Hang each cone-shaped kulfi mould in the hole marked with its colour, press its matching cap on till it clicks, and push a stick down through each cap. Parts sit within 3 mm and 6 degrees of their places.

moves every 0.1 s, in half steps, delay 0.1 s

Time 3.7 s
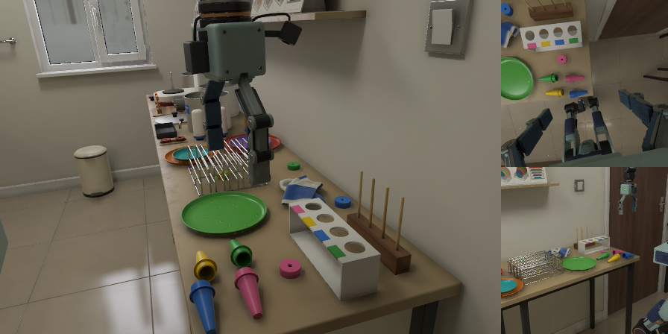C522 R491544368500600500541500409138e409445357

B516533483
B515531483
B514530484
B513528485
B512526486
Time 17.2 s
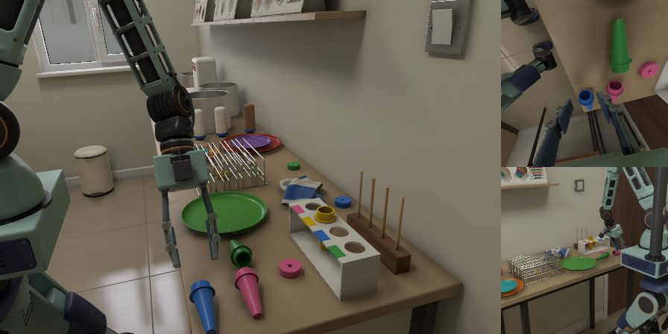C522 R468595389514587453596500528057e424453416

hold
R503516489
R506534478500502500500
R508540474
R507536480
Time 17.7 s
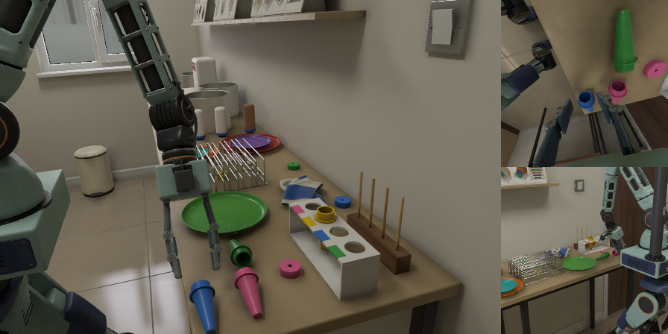C522 R469601386513587453596500527057e430457419

R504530484
R503520489
hold
hold
hold
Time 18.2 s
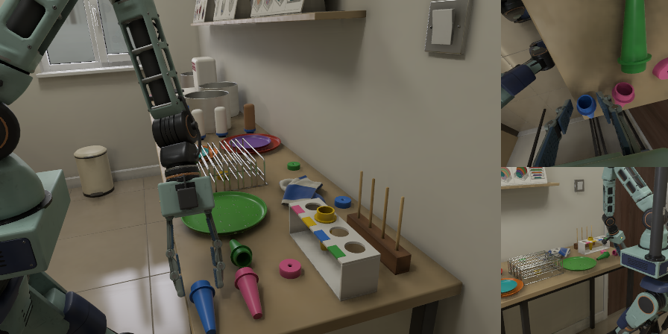C522 R470605383513587453596500527057e434461423

R500500500500500500460
R500500500500500500460
R500500500500500500460
R500500500500500500460
R500500500500500500465
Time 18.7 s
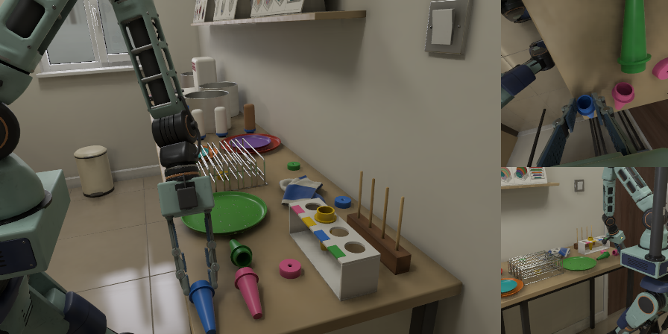C522 R470605383513587453596500527034e434461423

hold
hold
hold
hold
hold
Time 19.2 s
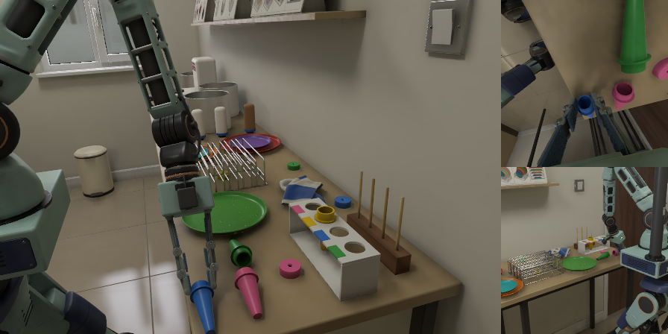C522 R470605383513587453596500527031e434461423

R503486501503500501500
R507470500508500502500
R516458500517500506500
R526448501525500507500
R538440501531500510500
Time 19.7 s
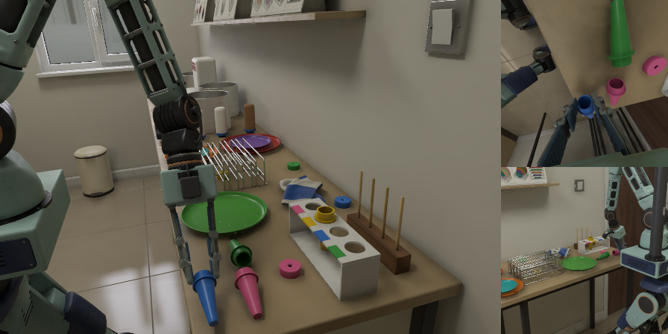C522 R473597383510593464596500527031e428453406

R546436503534500510500
R554438506536500509500
R559442510536500509500
R565448513537500511500
R569452516537500511500
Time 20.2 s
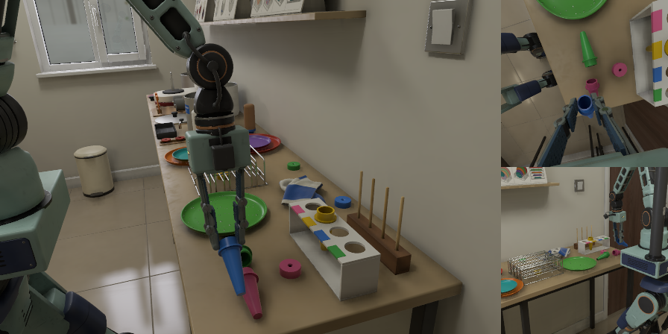C522 R487580385501600495596501527031e424449386

R572456516538500510500
R573458518537500508500
R573462518537500508500
R573466518538500510500
R573470518537500511500
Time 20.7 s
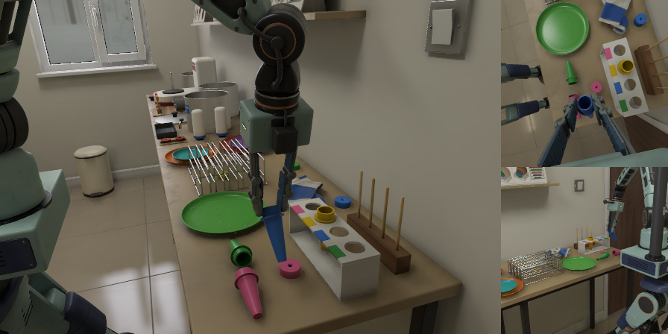C522 R507569390491595530596500527031e437458373

R573474518536500509500
R571482519536500509500
R571486519537500511500
R570492517537502511500
R566498518536502509500
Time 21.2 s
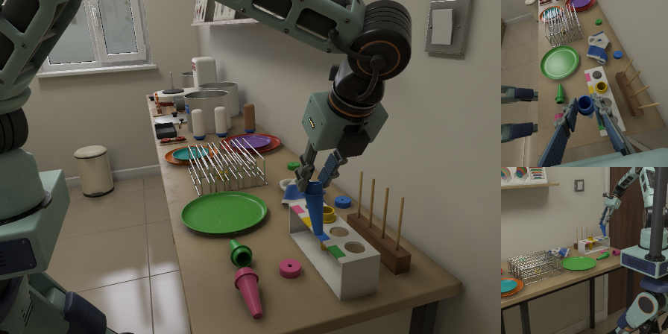C522 R527563395482578559596500528031e456480362

R555504515530502508500
R544510512523502508500
R528510509515502505500
R517508506508500502500
R506504503503500501500
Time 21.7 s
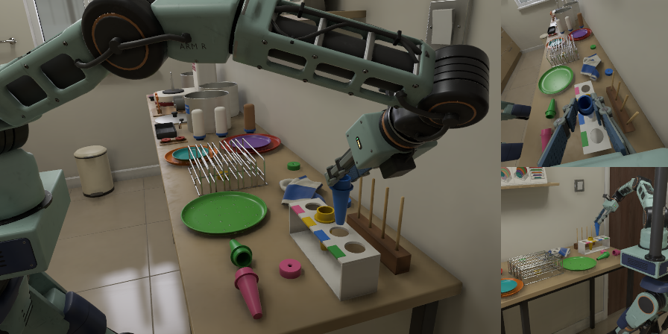C522 R537564397479565573596500528031e467500359

hold
hold
hold
hold
R498520501
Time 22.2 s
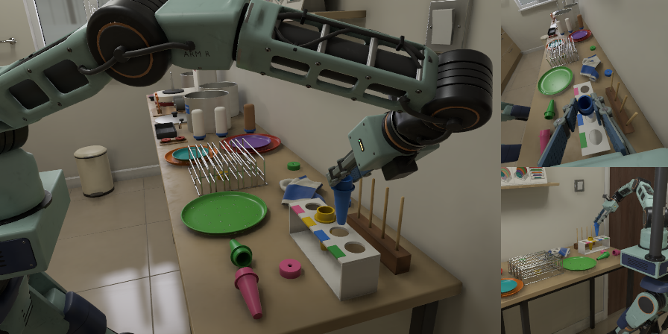C522 R537564397479565573596500527031e467500359

R498540501
R499554503
R498562501
R500562500
R500556500
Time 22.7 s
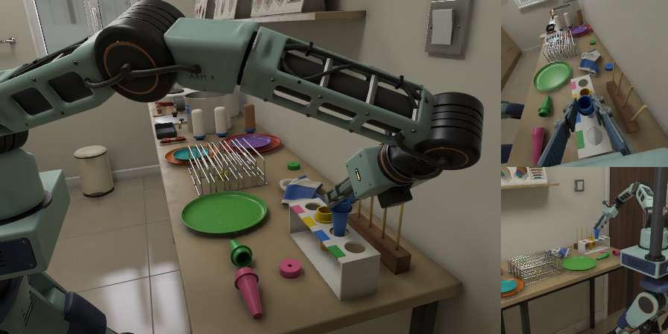C522 R537578398479564574596500528031e469507358

R500548500
R500538500
R500524500
R500516500
hold
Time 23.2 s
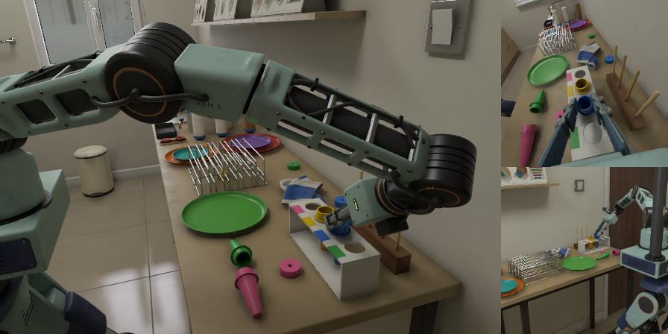C522 R537587398479564574596500528031e470512358

R502502499
hold
hold
R499500498500500500514
hold
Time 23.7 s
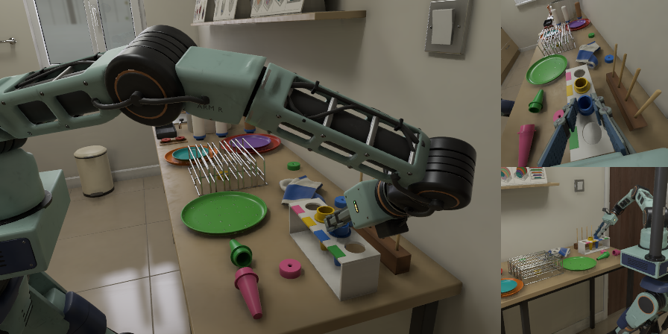C522 R537588398479564573596500528033e470512358

R500500500
hold
hold
hold
R497482499497500499512
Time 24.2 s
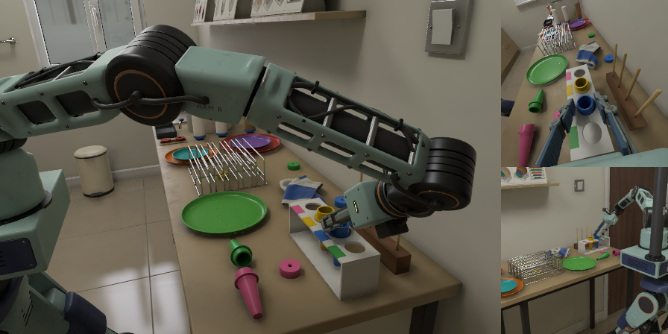C522 R537588398479564573596500528046e470512358

R489466497492500498500
R463464496485500495500e468402505
R434476494481500495500e451378507
R414494492479500496500
R404514491479500496500
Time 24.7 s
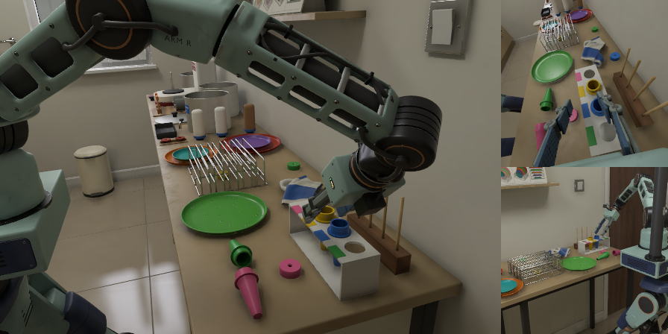C522 R524581396482575564596500527058e460487359

R405530492481498495500
R408536493484498496500
R412538496485498497500
R419538496485498497500
R431534496487498498500
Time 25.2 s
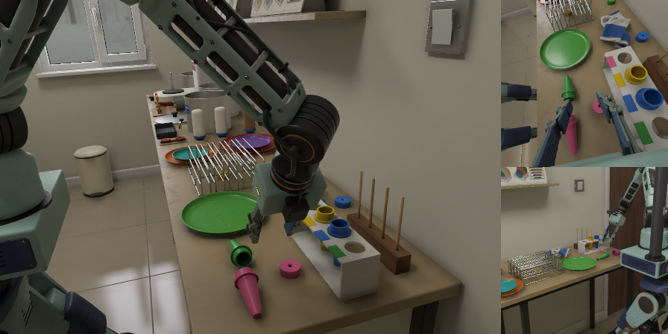C522 R499591395486585551596499527058e447470362

R449526495490500499500
R466518497
R479510500496500500500
R491506501
hold
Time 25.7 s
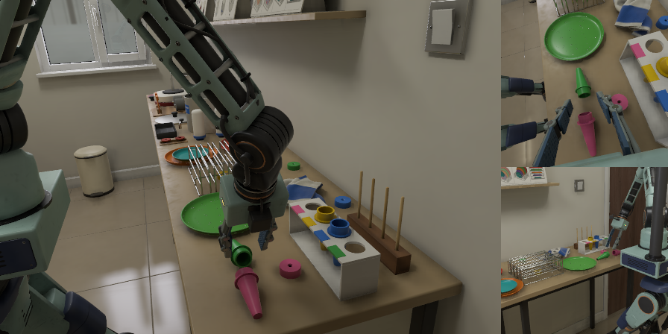C522 R490595395487587547596500527058e444466363

hold
hold
hold
R498516508500498500500
R495532519
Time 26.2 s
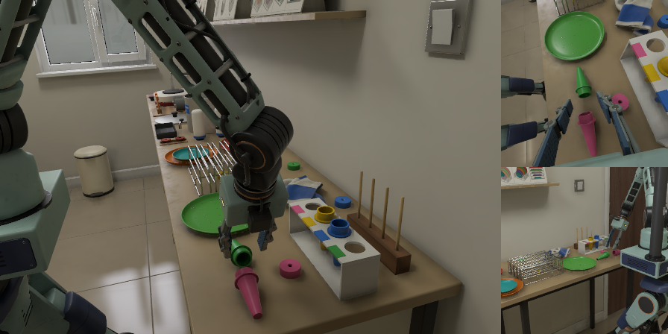C522 R490597395487587547596500528058e445467363

R494538522501498502500
R495534519
R496526514
R497516511
R500506504
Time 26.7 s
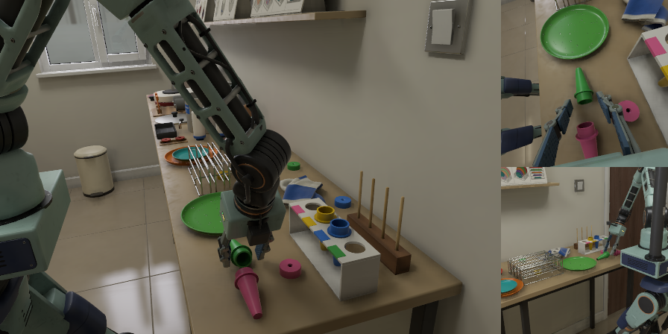C522 R489605400485587547596501529058e450472362

hold
R500500500
hold
R500500500500500500460
R500500500500500500460
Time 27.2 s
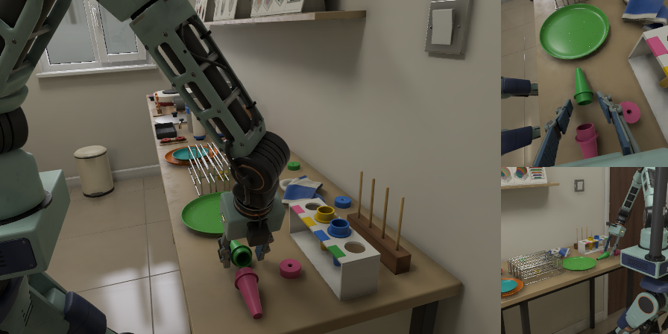C522 R489605400486587547596501529057e450472362

R500500500500500500460
R500500500500500500460
R500500500500500500463
hold
hold
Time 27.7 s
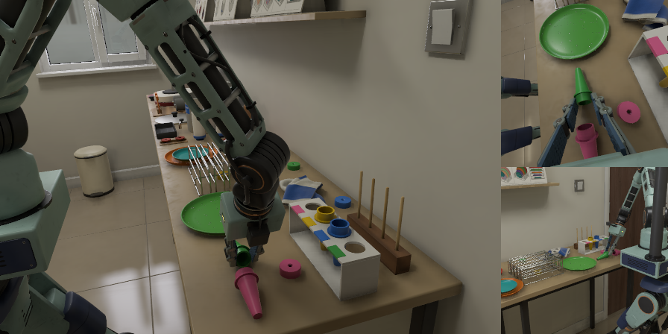C522 R489605400486587547596501529032e450472362

hold
R502488499496500498500
R503474498491500496500
R510464497484500496500
R518458494476500495500
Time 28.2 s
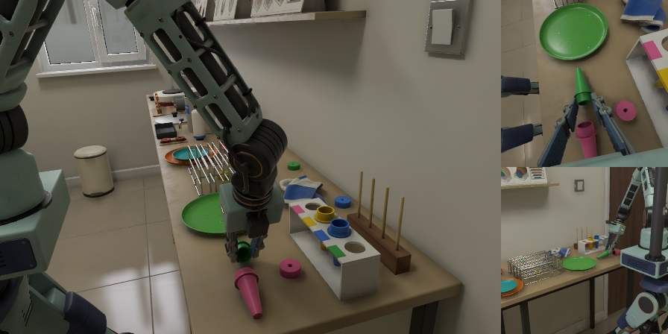C522 R490600399488591541596500528031e446467367

R526450492470500492500
R533444493466500490500
R537444492464500491500
R541446490464500491500
R542450489463500489500
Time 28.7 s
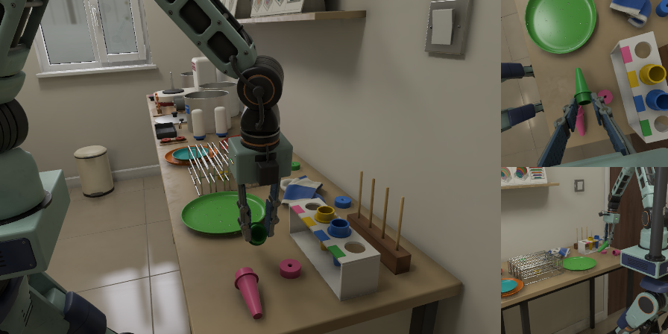C522 R499585397496599511596501528031e438456385

R544450488463500489500
R547452489463500489500
R548456491463500489500
R548458491463500489500
R548460491464500491500
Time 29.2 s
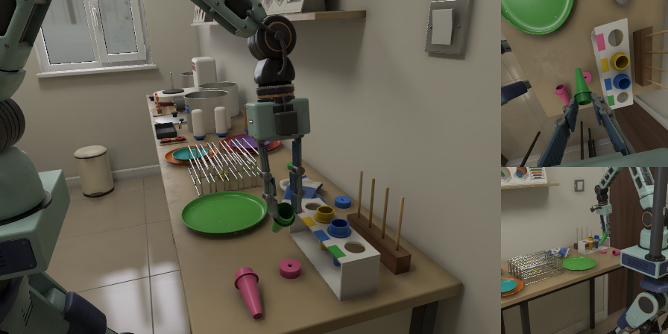C522 R512572394506597477596500528031e436456399

R550464490464500491500
R553468492463500489500
R554476494463498489500
R554484494463498489500
R553494492463500489500e529544562
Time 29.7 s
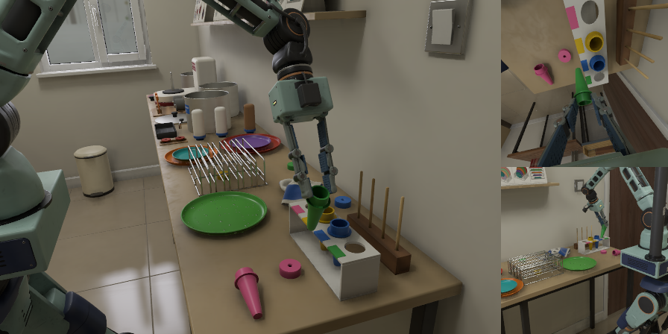C522 R527564391515583446596501528031e442463412

R552498493466500490500
R545502497471500489500
R535506496477500492500
R524506498485498495500
R515506498491498496500
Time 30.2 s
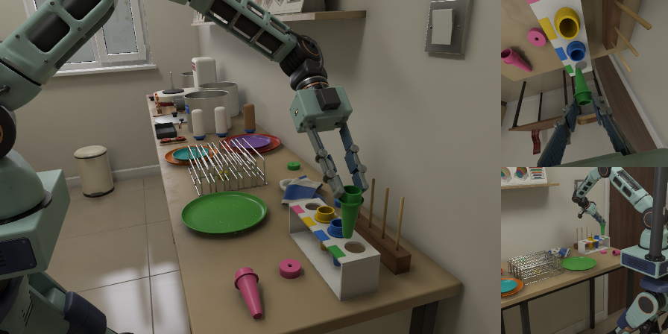C522 R538564390520566428596500527031e449475424

hold
hold
hold
hold
hold
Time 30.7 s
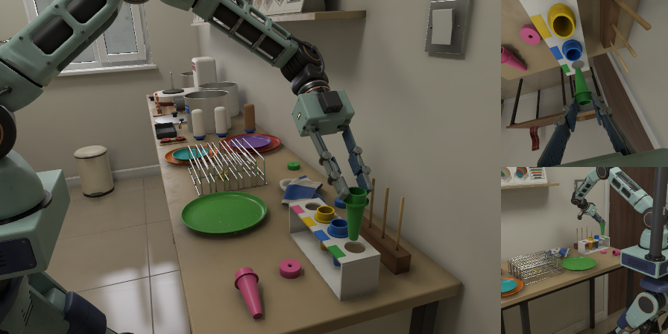C522 R539564390521565427596500528031e449475425

R503518498
R506538499
R504554500
R503560501
R500560500
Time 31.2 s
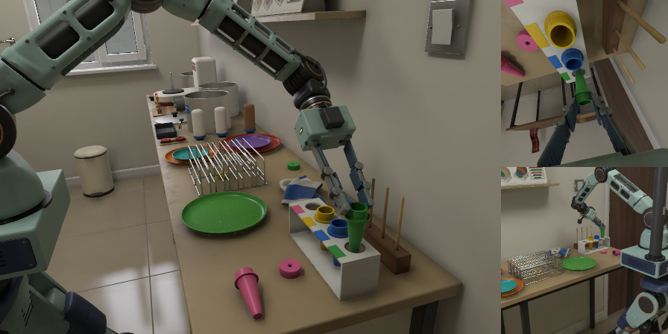C522 R539575390521564426596500528031e453481427

R500556500
R500546500
R500534500
R500522500
R498516501
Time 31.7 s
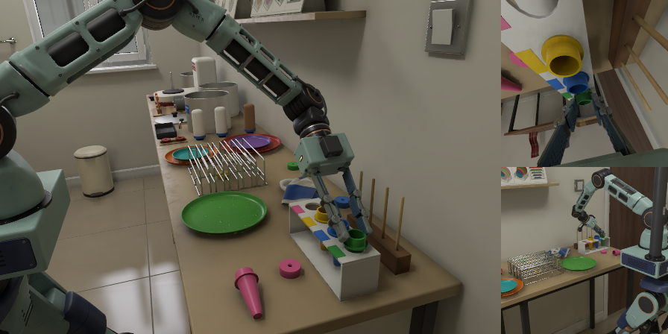C522 R540586390521564426596500528031e456487429

hold
R500502500
hold
hold
R500500500500500500514
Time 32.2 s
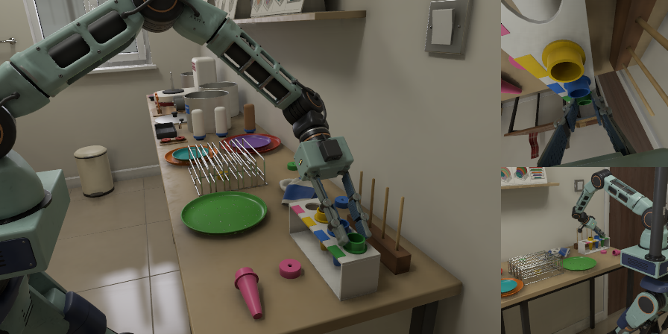C522 R539587390521564427596500528031e457488429

hold
hold
hold
hold
hold
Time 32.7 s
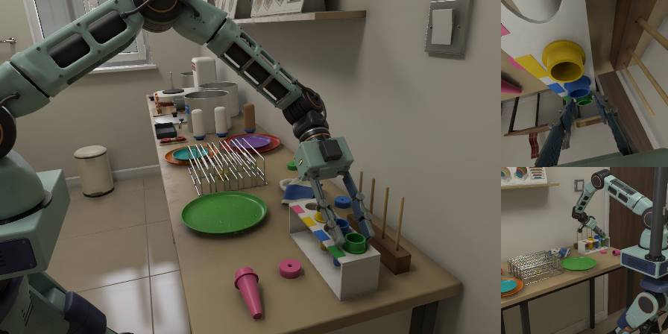C522 R539587390521564427596500528046e457488429

R497484502503502501511
R489468504508502502500
R462468506514502504500
R433480509517502506500
R413500509519502505500
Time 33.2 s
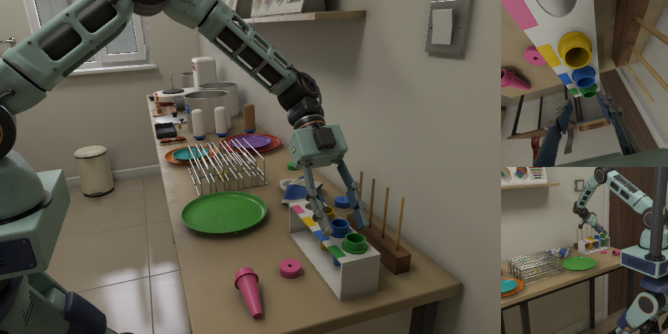C522 R531582391519572433596500527057e451477425

R399516510519502505500
R396528512517502506500
R397534513517504506500
R401538513516504507500
R405536511516504507500
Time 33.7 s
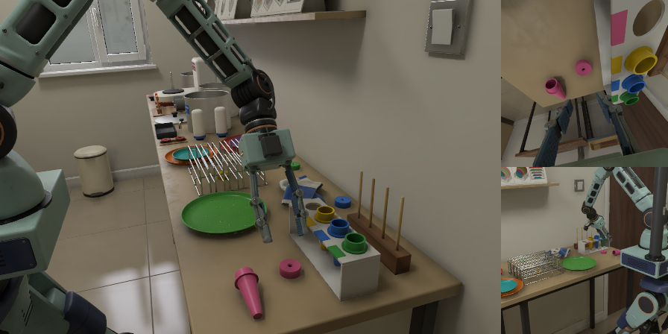C522 R504589395515582445597499525057e439464421

R420530509513502506500
R438522508509502504500
R457516506506502503500
R474510503504502502500
R489506502
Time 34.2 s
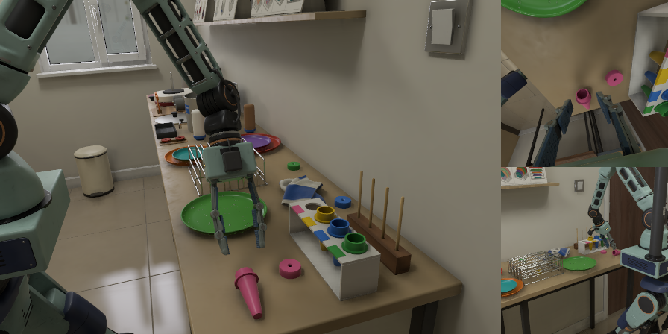C522 R489595397512587452597500524057e434460420

R498502501501500502500
hold
hold
hold
R501516490
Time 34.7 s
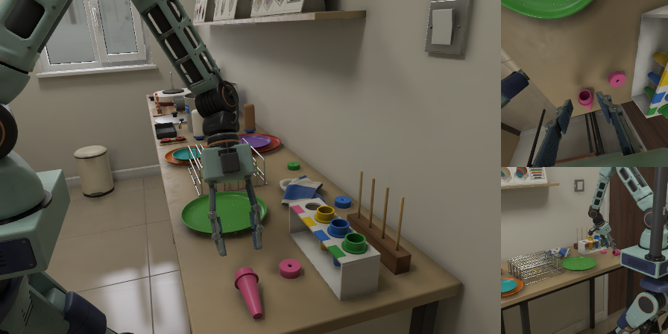C522 R488595397511587452597500524057e434460419

R504532479
R505540476
R504538479
R503528485
R504518491
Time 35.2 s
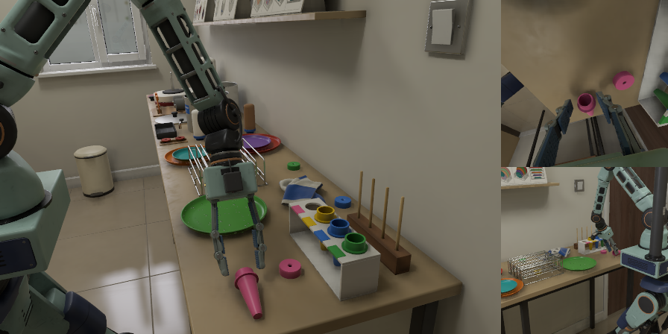C522 R489604392511587452597500524057e441465422

hold
hold
R500500500
hold
R500500500500500500460
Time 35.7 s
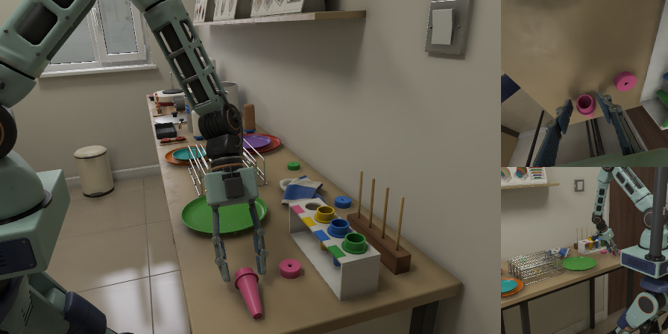C522 R489605391511587452597500524057e441466422

R500500500500500500460
R500500500500500500460
R500500500500500500460
R500500500500500500466
hold
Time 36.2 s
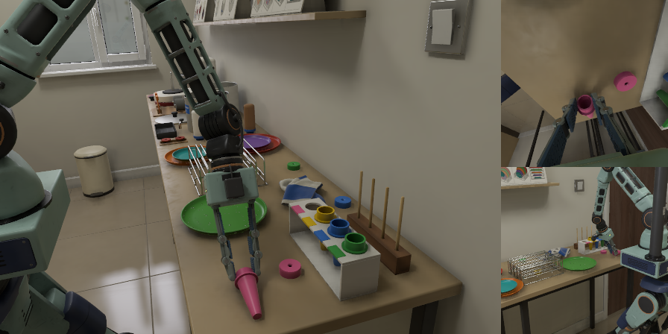C522 R489605391511587452597500524032e441466422

hold
hold
R501488502504500500500
R502476503508502498500
R506466506515504498500
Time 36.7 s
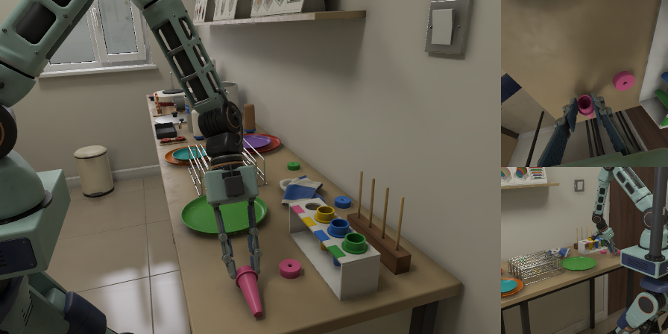C522 R490603392512589455597499523031e440464419

R510460510523506496500
R518452515529508495500
R523448519532508495500
R527448523535508496500
R531450526535510496500
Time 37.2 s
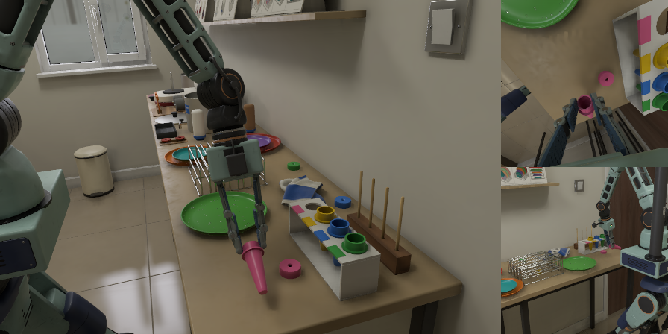C522 R494590396514597479598489515031e432453401

R532450528536510498500
R533452529536508498500
R533454529536508498500
R533456529536510498500
R533460529537510500500
